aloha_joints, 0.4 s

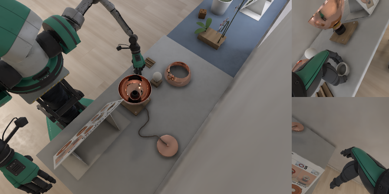R joints 118 66 -77 109 -97 89 -138, 500 -264 375, 1 1 -100, 100 0 1, 96, tips 15 -12 123, 21 106 124, 4 106 125, -13 107 122, -28 104 102. L joints 60 113 -90 113 134 -26 -65, 323 467 19, 0 0 -100, -87 50 0, 45, tips 15 -16 124, 24 -76 126, 6 -77 125, -10 -40 61, -21 -40 55. Torso joints 241. Base. Camera 790 -115 1100, -24 39 -89, 78 63 6
[1.051, 1.972, -1.569, 1.967, 2.334, -0.460, -1.142, 0.47, 0.015, -0.016, 0.124, 0.024, -0.076, 0.126, 0.006, -0.077, 0.125, -0.010, -0.040, 0.061, -0.021, -0.040, 0.055, 2.056, 1.154, -1.352, 1.896, -1.695, 1.557, -2.410, 1.00, 0.015, -0.012, 0.123, 0.021, 0.106, 0.124, 0.004, 0.106, 0.125, -0.013, 0.107, 0.122, -0.028, 0.104, 0.102, 0.241, 0.000, 0.000, 0.000]

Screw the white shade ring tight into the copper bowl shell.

[1.048, 1.988, -1.549, 1.979, 2.327, -0.474, -1.125, 0.32, 0.015, -0.029, 0.122, 0.024, -0.069, 0.125, 0.006, -0.070, 0.124, -0.010, -0.040, 0.059, -0.021, -0.040, 0.053, 2.056, 1.155, -1.352, 1.896, -1.695, 1.557, -2.410, 1.00, 0.015, -0.012, 0.123, 0.021, 0.106, 0.124, 0.004, 0.106, 0.125, -0.013, 0.107, 0.122, -0.028, 0.104, 0.102, 0.241, 0.000, 0.000, 0.000]
